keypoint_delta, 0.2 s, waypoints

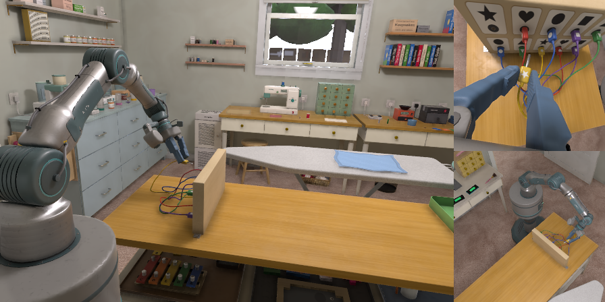R -175 435 1228, 50 82 -30, -51 0 -86, 19. Base. Camera 1382, 1 30 95, 100 -4 0

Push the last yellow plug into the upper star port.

R534515518501499518529499547 B500500500
